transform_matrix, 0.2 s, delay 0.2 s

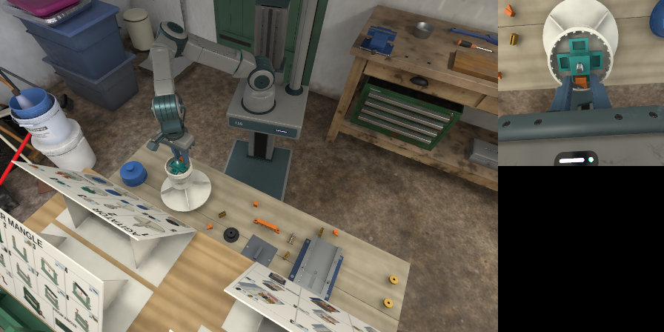R 535 -173 201, 0 0 -100, -24 -97 0, 25. Camera 1052 181 956, -57 -13 -81, -24 97 2
matrix: 0.971 -0.241 0.001 0.535 -0.241 -0.971 0.002 -0.173 0.001 -0.002 -1.000 0.201; gripper: 0.025

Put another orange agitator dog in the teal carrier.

matrix: 0.971 -0.241 0.002 0.538 -0.241 -0.971 0.002 -0.116 0.002 -0.002 -1.000 0.224; gripper: 0.028
